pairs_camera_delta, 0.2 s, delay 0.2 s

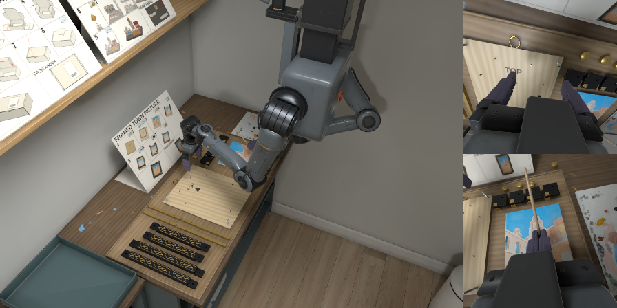R 93 -40 1944, -70 26 67, 43 -60 68, 5. L -175 32 1833, -2 74 68, 43 -61 67, 94. Base. Camera 1370, 2 -74 -68

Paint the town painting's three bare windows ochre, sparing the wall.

R: position x=-4 y=-6 z=+2 grip=-5 | L: position x=+0 y=+0 z=+0 | base forward=+0 left=+0 turn_left=+0.0
